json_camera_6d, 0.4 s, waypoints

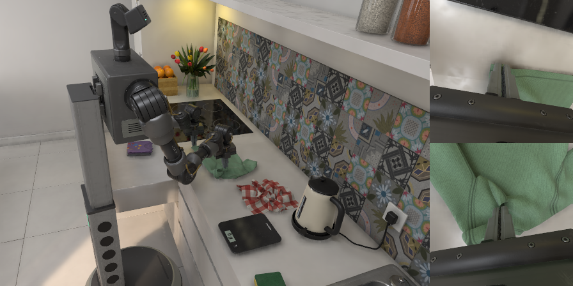R 54 118 1661, 6 82 57, 94 -25 25, 2. L -122 3 1866, 1 85 52, 94 -18 29, 4. Base. Camera 1323, 6 -87 -50
{"right": {"position": [0.054, 0.118, 1.661], "rotation": [-0.346, -0.515, 0.785, 0.936, -0.246, 0.252], "gripper": 0.002}, "left": {"position": [-0.122, 0.003, 1.866], "rotation": [-0.343, -0.490, 0.801, 0.939, -0.184, 0.290], "gripper": 0.004}, "base": [0.000, 0.000, 0.000]}

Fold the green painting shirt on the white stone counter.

{"right": {"position": [0.059, 0.125, 1.667], "rotation": [-0.346, -0.502, 0.793, 0.938, -0.216, 0.272], "gripper": 0.000}, "left": {"position": [-0.119, 0.005, 1.867], "rotation": [-0.341, -0.492, 0.801, 0.940, -0.170, 0.296], "gripper": 0.006}, "base": [0.000, 0.000, 0.001]}
